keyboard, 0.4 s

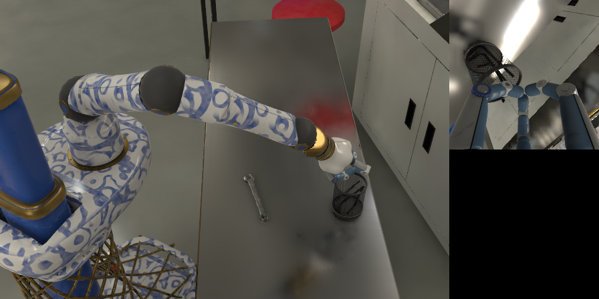R 279 980 958, 62 74 26, 69 -68 26, 5, tips 0 -9 131, 10 5 133, -11 4 133. Camera 1855, -4 68 73, 100 5 0

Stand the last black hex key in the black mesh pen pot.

> r9 z10 thumb 0 -3 1 index 1 1 0 middle -1 1 0
